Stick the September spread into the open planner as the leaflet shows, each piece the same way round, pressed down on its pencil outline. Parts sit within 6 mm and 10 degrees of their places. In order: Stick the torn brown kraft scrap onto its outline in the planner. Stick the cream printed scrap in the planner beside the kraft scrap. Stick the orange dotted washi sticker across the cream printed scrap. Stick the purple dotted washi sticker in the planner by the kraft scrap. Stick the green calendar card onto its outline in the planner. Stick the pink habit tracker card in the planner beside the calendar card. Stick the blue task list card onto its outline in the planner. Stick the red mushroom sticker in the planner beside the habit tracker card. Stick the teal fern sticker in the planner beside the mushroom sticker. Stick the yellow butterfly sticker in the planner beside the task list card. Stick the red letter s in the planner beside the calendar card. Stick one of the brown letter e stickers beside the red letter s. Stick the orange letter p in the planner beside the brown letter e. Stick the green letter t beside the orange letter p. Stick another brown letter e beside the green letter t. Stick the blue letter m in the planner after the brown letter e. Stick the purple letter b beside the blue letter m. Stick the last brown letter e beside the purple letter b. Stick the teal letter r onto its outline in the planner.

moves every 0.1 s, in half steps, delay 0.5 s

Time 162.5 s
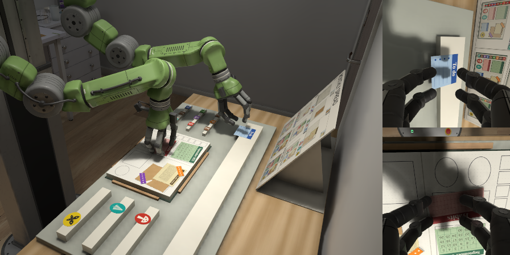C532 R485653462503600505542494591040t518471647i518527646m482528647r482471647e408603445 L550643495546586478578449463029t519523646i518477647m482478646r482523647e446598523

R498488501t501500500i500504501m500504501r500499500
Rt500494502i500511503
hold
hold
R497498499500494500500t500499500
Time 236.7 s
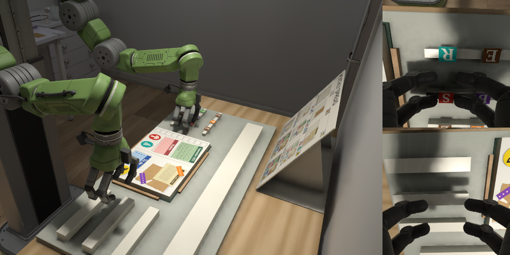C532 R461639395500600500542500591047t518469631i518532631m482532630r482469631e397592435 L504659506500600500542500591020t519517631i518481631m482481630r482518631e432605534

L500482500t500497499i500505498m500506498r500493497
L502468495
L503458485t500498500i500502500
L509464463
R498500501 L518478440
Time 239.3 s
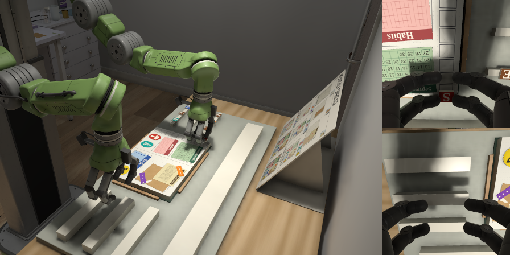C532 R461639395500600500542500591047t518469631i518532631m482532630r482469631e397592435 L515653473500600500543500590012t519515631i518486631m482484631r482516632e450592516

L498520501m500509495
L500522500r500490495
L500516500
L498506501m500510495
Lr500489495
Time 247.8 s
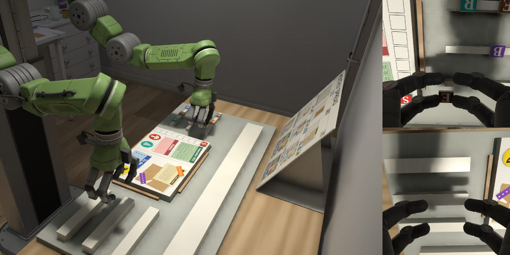C532 R461639395500600500542500591047t518469631i518532631m482532630r482469631e397592435 L515650491500600500541500591010t519515629i518489628m482484631r482516631e446596525

L499498503
hold
hold
L498508501
L498518501
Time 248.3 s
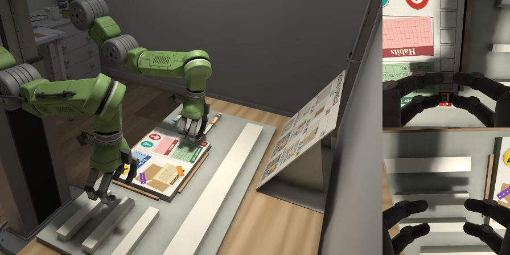C532 R461639395500600500542500591047t518469631i518532631m482532630r482469631e397592435 L510653476500600501542499591010t519515629i518489628m482484631r482516631e445596518

L498524501
L499522503
L499514503
hold
hold
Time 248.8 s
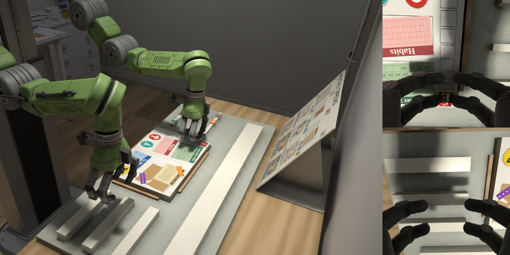C532 R461639395500600500542500591047t518469631i518532631m482532630r482469631e397592435 L510653476500600500542500591010t519515629i518489628m482484631r482516631e445596518

hold
hold
Lt500502501i500498501m500503499r500497499
Lt500505501i500493502m500498500r500502500
Lt500506502i500490503m500495501r500505501
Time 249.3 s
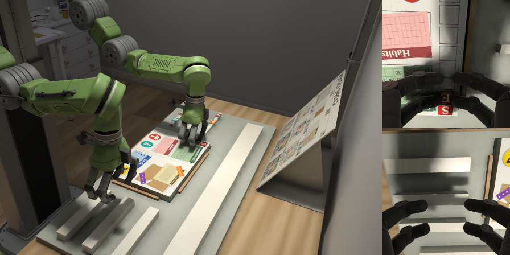C532 R461639395500600500542500591047t518469631i518532631m482532630r482469631e397592435 L510657476500600500542500591010t519515629i518489628m482484630r482516630e445597518

Lt500505501i500491502m500494501r500506501
Lm500494501
L496500502i500496500m500495501
Lt500502500i500496501m500496501r500502500
L496500502t500501500r500501500
L496494502
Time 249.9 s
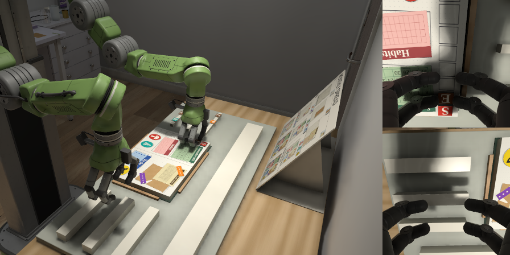C532 R461639395500600500542500591047t518469631i518532631m482532630r482469631e397592435 L510658476500600500542500591021t519519630i518483630m482482630r482518630e445597518

L496490502i500498501
L498486501i500500501m500500501
L500484504i500501500m500502500
L507488517
L511496528
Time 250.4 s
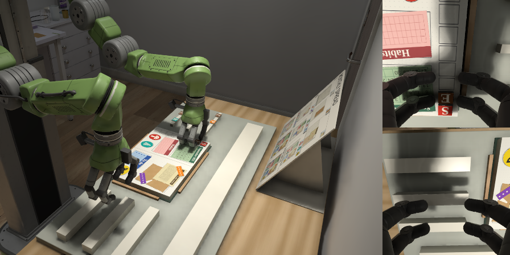C532 R461639395500600500542500591047t518469631i518532631m482532630r482469631e397592435 L510657476500600500542500591028t519522630i518478630m482477630r482522631e445597518

L508504523
L503508510
L499512503
L498510501
L498506501
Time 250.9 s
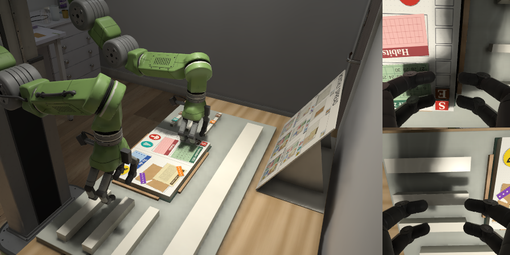C532 R461639395500600500542500591047t518469631i518532631m482532630r482469631e397592435 L511655478500600500542500591029t519522630i518478631m482477631r482522631e445596519

hold
L499504503500500500500
hold
Lm500498502
hold
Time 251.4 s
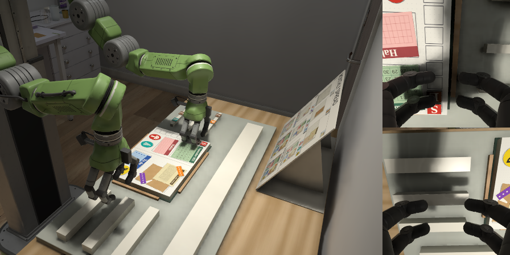C532 R461639395500600500542500591047t518469631i518532631m482532630r482469631e397592435 L512657480500600500542500591029t519522630i518478631m482479630r482522631e445597520

L499500503m500498503
L501486506
L503470514
L511464533
L521470555m500501499
L531484579
L538496595
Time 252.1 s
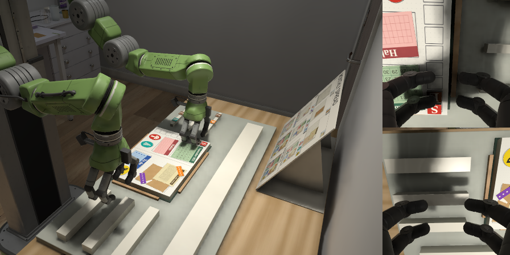C532 R461639395500600500542500591047t518469631i518532631m482532630r482469631e397592435 L512657480501600499542500591029t519522630i518478631m482479630r482522631e445597520

L540504603
L543504604
L543502600
L537502594
L529500573
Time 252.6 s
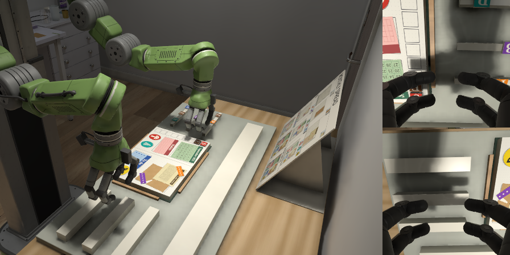C532 R461639395500600500542500591047t518469631i518532631m482532630r482469631e397592435 L516650491501600500542500591029t519522630i518478631m482477631r482522631e447596525

L520502553
L510500526
hold
hold
hold
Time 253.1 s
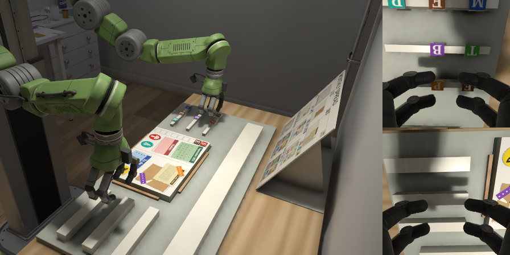C532 R462639395500600500542500591047t518469631i518532631m482532630r482469631e397592435 L528651517500600499542501591029t519522630i518478631m482478631r482522631e452595535

hold
hold
L497498499
hold
hold
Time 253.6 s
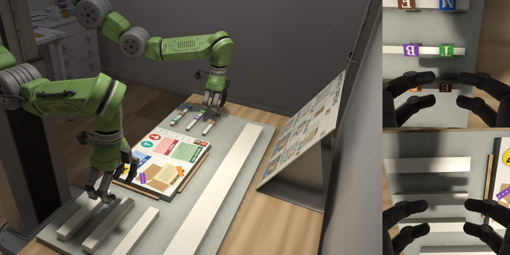C532 R462639395500600500542500591047t518469631i518532631m482532630r482469631e397592435 L530652525500600500542500591029t519522630i518478631m482478631r482522631e454594537

hold
L498512501500502500500
L498528501
L498532501
L498526501
L497514499
hold
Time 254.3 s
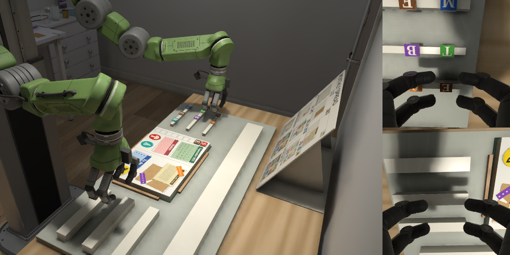C532 R462639395500600500542500591047t518469631i518532631m482532630r482469631e397592435 L530652524500600500542500591029t519522630i518478631m482478631r482522631e454594537

hold
hold
Lt500497500i500503499m500503499r500497500
Lt500495500i500505499m500506499r500495500
L498498501i500505500m500505500
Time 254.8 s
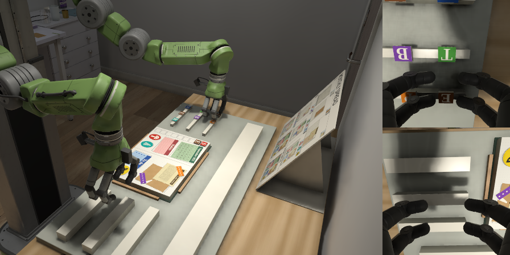C532 R462639395500600500542500591047t518469631i518532631m482532630r482469631e397592435 L530659524500600500543500590029t519522630i518478631m482478631r482522631e454595537

Lt500497500i500505500m500505500r500495500
Lt500498500i500504500m500504500r500495500
Lt500498500
Lt500497500i500502500m500501500r500500499
L498498501t500500499i500502499m500503498r500497498
L498492501t500500499i500504498m500506497r500495497
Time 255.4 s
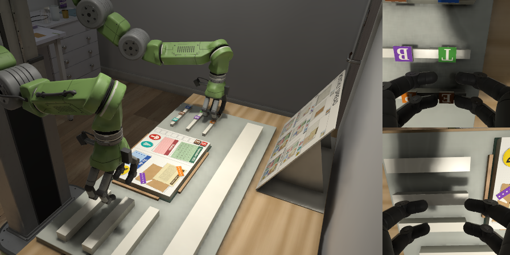C532 R462639395500600500542500591047t518469631i518532631m482532630r482469631e397592435 L530659524500600500543500590022t519519630i518481630m482481630r482519631e454596537

L498484501t500500499
L496470497t500498499i500504498m500507497r500493497
L492460489i500503499
L481462474
L472474456i500501500
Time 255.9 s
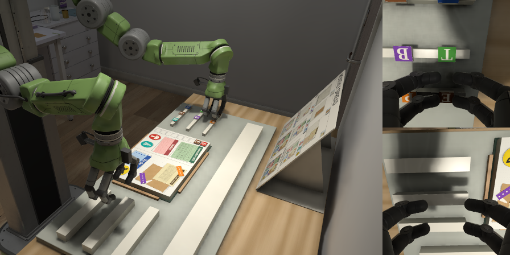C532 R462639395500600500542500591047t518469631i518532631m482532630r482469631e397592435 L530659524500600500543500590014t519515630i518485630m482484631r482516631e454596537

L462488434
L453496418
L448500412
L447498411t500500502i500495503m500502500r500497500
L447500411
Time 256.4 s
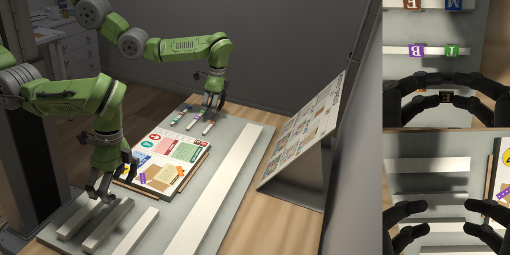C532 R462639395500600500542500591047t518469631i518532631m482532630r482469631e397592435 L529651522501600500543500590007t519514629i518490628m482484631r482516630e453595536

L447500411i500496502r500496500
L450502416m500503499
L455502426r500496499
L470508448498498501500m500504498
L482514471r500496498
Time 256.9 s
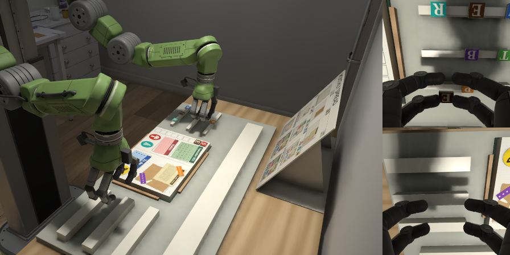C532 R462639395500600500542500591047t518469631i518532631m482532630r482469631e397592435 L517650500501600500543499590008t519514629i518490628m482484631r482516631e446598529

L492510489m500505498
Lr500495497
L498498501m500506498
hold
Lm500507497r500494497
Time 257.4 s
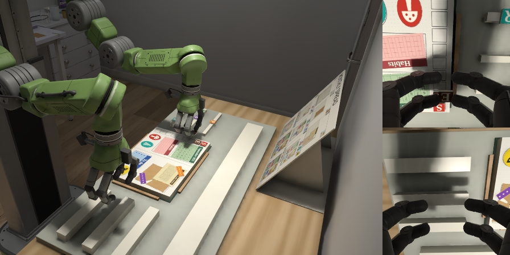C532 R461639395500600500542500591047t518469631i518532631m482532630r482469631e397592435 L506651480500600500542499591012t519514631i518486630m482484632r482516632e441599521

hold
L499500503m500507496r500494496
L499508503
L499516503m500508496r500493496
L498522501m500508496
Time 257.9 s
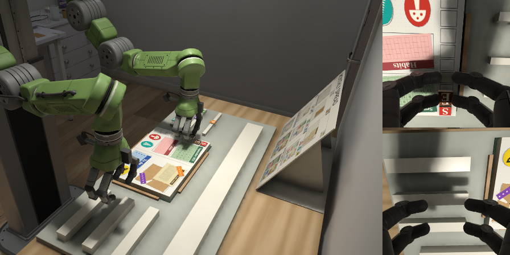C532 R462639395500600500542500591047t518469631i518532631m482532630r482469631e397592435 L505653478500600500542500591012t519514631i518486630m482484632r482516632e441599521

L498522501500502500500m500508495r500492496
L496514502
Lm500509495
Lr500491496
hold
Lt500503500i500497500m500507496r500493496
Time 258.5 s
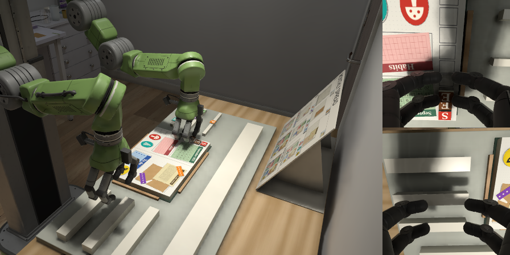C532 R461639395500600500542500591047t518469631i518532631m482532630r482469631e397592435 L505656478500600500542500591012t519514631i518486630m482484632r482516631e441599521

Lt500508500i500492500m500501496r500499496
Lm500500496r500500497
Lm500499497r500501497
Lm500498499r500501499
Lt500502500m500497500r500502500
L498500501i500499500m500496502r500504502
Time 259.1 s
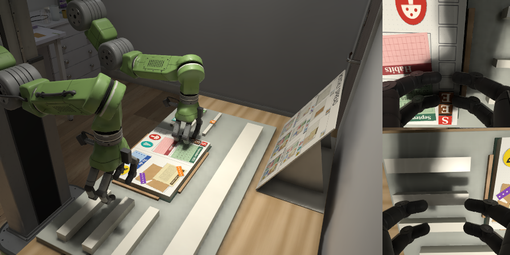C532 R461639395500600500542500591047t518469631i518532631m482532630r482469631e397592435 L505657478500600500543500590014t519515631i518485630m482484631r482516630e441600521

Lm500496503r500504503
hold
L499494503t500500501i500499501
L499488503
L498484501
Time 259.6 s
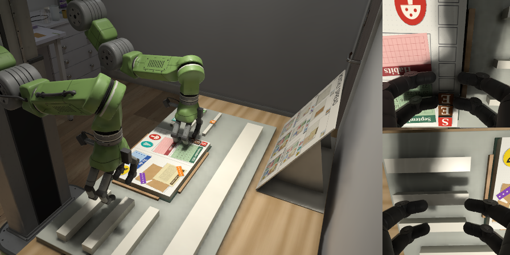C532 R461639395500600500542500591047t518469631i518532631m482532630r482469631e397592435 L505658478500600500543500590027t519522630i518479630m482482628r482518628e441600521

L499484503
L504490516
L511496528
L511504524
L505508509
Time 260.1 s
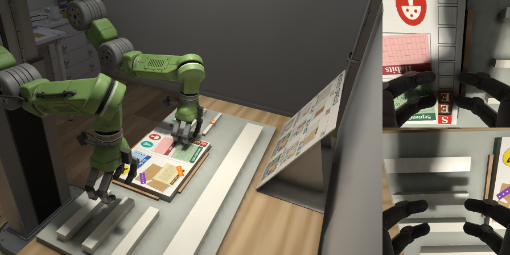C532 R462639395500600500542500591047t518469631i518532631m482532630r482469631e397592435 L505656478500600500543500590028t519522631i518478631m482479630r482521630e441600521

L499510503
L498510501
L498508501
L496504502
hold
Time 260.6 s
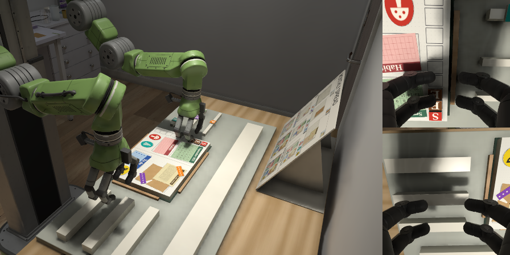C532 R461639395500600500542500591047t518469631i518532631m482532630r482469631e397592435 L507656482500600500543500590028t519522631i518478631m482479630r482521630e441600523

Lm500498502
hold
hold
L496488502m500497503
L496476497
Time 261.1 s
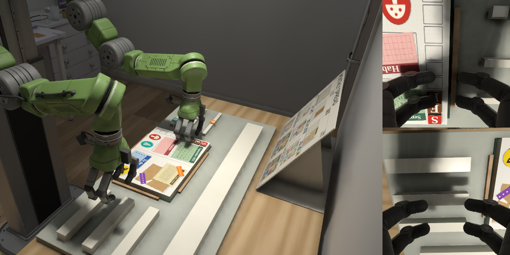C532 R461639395500600500542500591047t518469631i518532631m482532630r482469631e397592435 L507657482500600500543500590028t519522631i518478631m482479629r482521630e441600523

L491478484m500499501
L487488475m500501499
L488494482
hold
hold
hold
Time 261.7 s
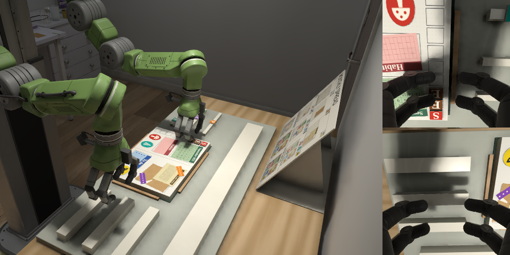C532 R462639395500600500542500591047t518469631i518532631m482532630r482469631e397592435 L506654481500600500543500590028t519522631i518478631m482477632r482521630e441600523

hold
hold
L499500503
hold
hold
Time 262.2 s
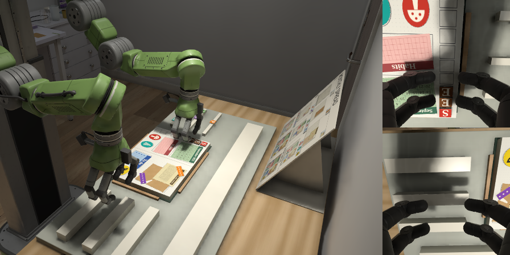C532 R461639395500600500542500591047t518469631i518532631m482532630r482469631e397592435 L505653478500600500543500590028t519522631i518478631m482478631r482521630e441599521

hold
L498506501
L498512501
L500514500500498500500
L500514500
hold
L498502501
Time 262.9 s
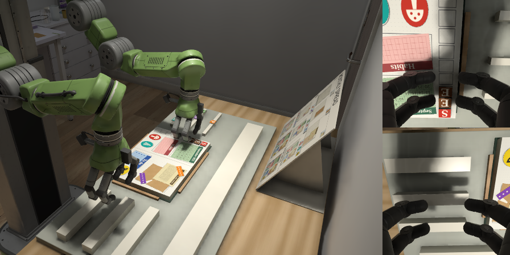C532 R461639395500600500542500591047t518469631i518532631m482532630r482469631e397592435 L505654478500600500543500590028t519522631i518478631m482478631r482521630e441599521

hold
hold
Lt500497500i500503500m500503500r500497501
Lt500495500i500505500m500505500r500495501
Li500505500m500505500r500495500
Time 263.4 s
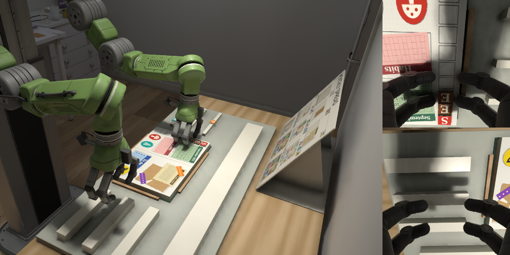C532 R462639395500600500542500591047t518469631i518532631m482532630r482469631e397592435 L505657478499600500542500591028t519522631i518478631m482478631r482521630e441599521

Lt500496500i500505500m500505500r500495500
Li500504500m500504500
Lt500497500r500499500
Lt500501499i500502499m500502499r500497498
L498498501t500500498i500504498m500505497r500494497
L498496501t500500498i500504497m500506497r500494497
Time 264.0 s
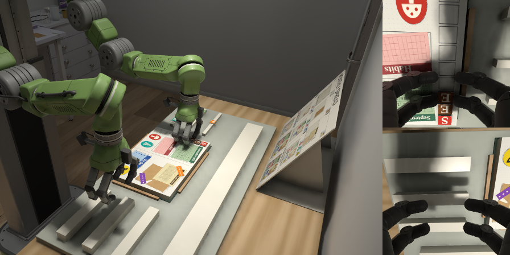C532 R461639395500600500542500591047t518469631i518532631m482532630r482469631e397592435 L505657478500600500542500591020t519518631i518482631m482482631r482517631e441600521

L498492501r500494497
L498488501
L498486501
L496482502
L497478504
L499484503
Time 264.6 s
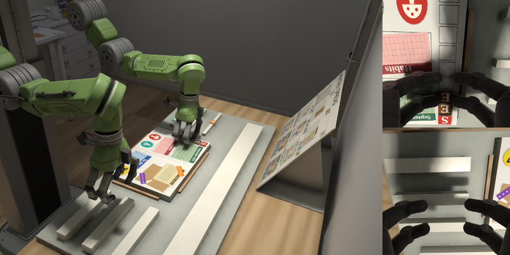C532 R461639395500600500542500591047t518469631i518532631m482532630r482469631e397592435 L505657478500600500542500591012t519516630i518488629m482484631r482516631e441599521

hold
hold
hold
L508498514
L519498531
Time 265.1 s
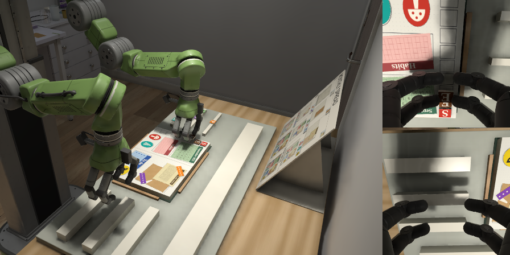C532 R461639395500600500542500591047t518469631i518532631m482532630r482469631e397592435 L505654478500600500542500591010t519516629i518489628m482484631r482516631e441599521

L530498552
L541498567
L543502570501500497500
L540508565
L530512550
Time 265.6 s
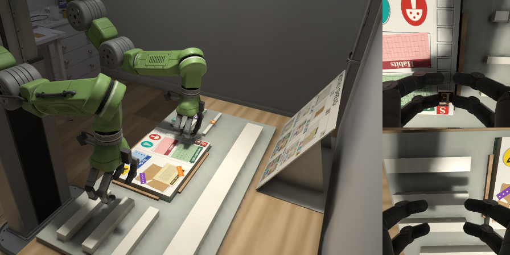C532 R461639395500600500542500591047t518469631i518532631m482532630r482469631e397592435 L506652480500600500542500591010t519516629i518489628m482484631r482516631e441599521

L521510534
L510504518
hold
hold
hold
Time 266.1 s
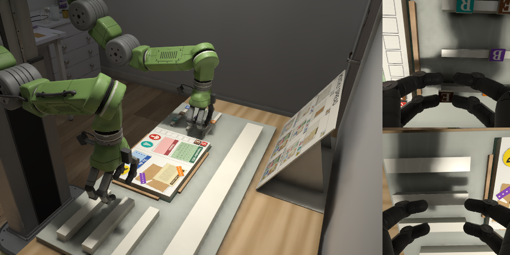C532 R462639395500600500542500591047t518469631i518532631m482532630r482469631e397592435 L517654496500600500542500591010t519516629i518489628m482484631r482516631e445598527

hold
L498506501
L498516501
L498520501499500503500
L498516501
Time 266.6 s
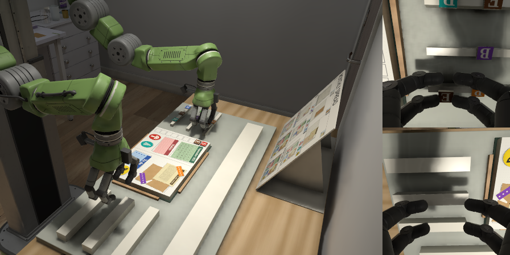C532 R461639395500600500542500591047t518469631i518532631m482532630r482469631e397592435 L519655499501600500542500591010t519516629i518489628m482484631r482516631e447598528

L498508501
hold
hold
Li500499501m500504498r500495498
Lt500503501i500495502m500500499r500499499
Lt500505502i500491503m500496500r500504500
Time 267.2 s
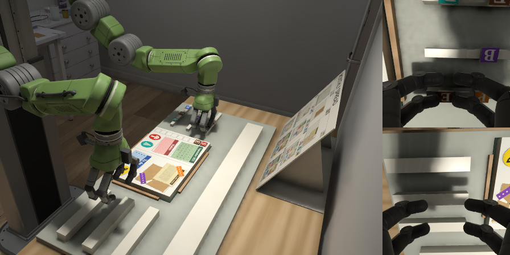C532 R462639395500600500542500591047t518469631i518532631m482532630r482469631e397592435 L519658499499600500542500591010t519516629i518489628m482484631r482516631e447598528

Lt500506501i500490502m500495500r500506500
L497500499m500494501r500507501
L498496501t500502500m500497500r500504500
L498486501
L499474503
L503472510
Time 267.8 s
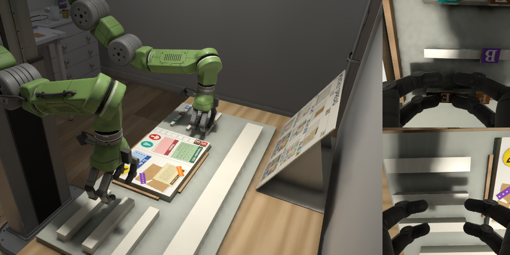C532 R462639395500600500542500591047t518469631i518532631m482532630r482469631e397592435 L519659499500600500542500591016t519518630i518485630m482483630r482516630e447598528

L508474523
L518482541
L524488553
L521492548
L515494535
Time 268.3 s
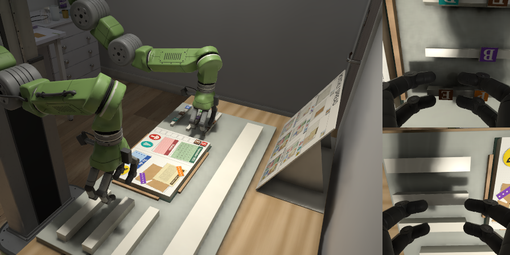C532 R462639395500600500542500591047t518469631i518532631m482532630r482469631e397592435 L519656499500600500542500591028t519522630i518478631m482478631r482522631e447598528

L506496519
hold
L498498501
hold
L498500501
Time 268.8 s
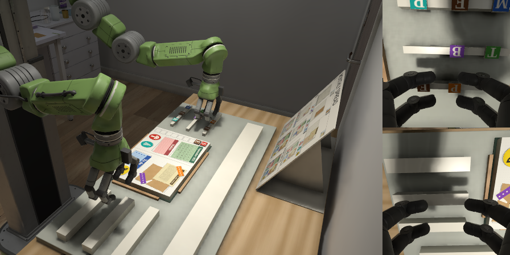C532 R462639395500600500542500591047t518469631i518532631m482532630r482469631e397592435 L523652508499600500542501591028t519522631i518478631m482478631r482522630e450596532

L498514501
L498526501501500497500
L498530501
L496526500
L497514499
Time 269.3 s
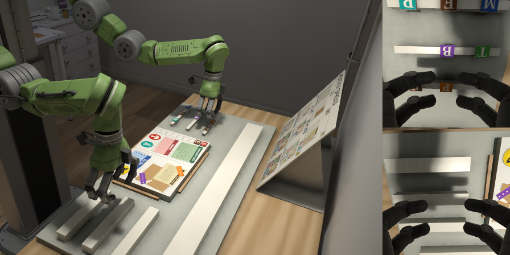C532 R461639395500600500542500591047t518469631i518532631m482532630r482469631e397592435 L525652512499600500542500591028t519522631i518478631m482478631r482522630e451596533

hold
hold
hold
Lt500493500i500505500m500505500r500495500
hold
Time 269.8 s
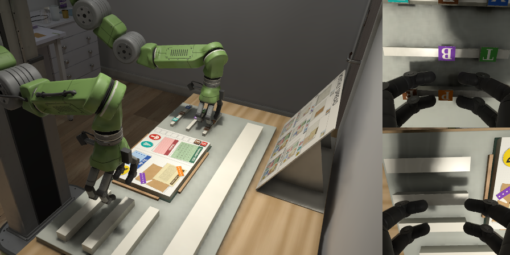C532 R462639395500600500542500591047t518469631i518532631m482532630r482469631e397592435 L525657512500600500542500591028t519522631i518478631m482478631r482522630e450597533

Li500505500m500505500r500495500
Lt500497500i500505500m500505500r500495500
Lt500501499i500502499m500502499r500498499
Lt500500499i500505498m500505498r500495498
Li500504497
L498498501t500498499i500504498m500505498r500494498
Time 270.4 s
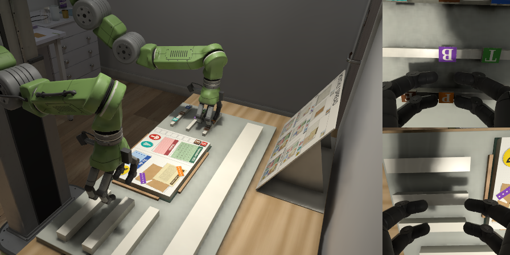C532 R462639395500600500542500591047t518469631i518532631m482532630r482469631e397592435 L525659512501600500542500591018t519516631i518482631m482482631r482518631e450598533

L498492501
L498484501
L496470497
L492462493
L484464479r500495497
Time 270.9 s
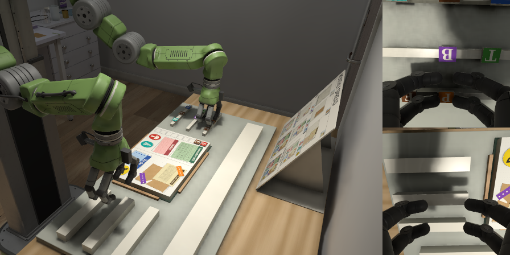C532 R462639395500600500542500591047t518469631i518532631m482532630r482469631e397592435 L525659512501600500542500591011t519515630i518488629m482484630r482516630e450598533

L474474462
L463486440
L453494423
L448500417
L447500415
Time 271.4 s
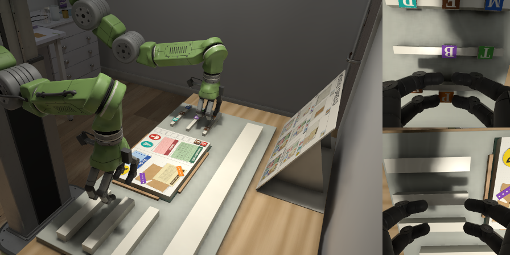C532 R462639395500600500542500591047t518469631i518532631m482532630r482469631e397592435 L524653511501600500542499591009t519514629i518489628m482484631r482516631e449597532

L450502420
L455502431498500501500
L468508454
L481512474
L492510489
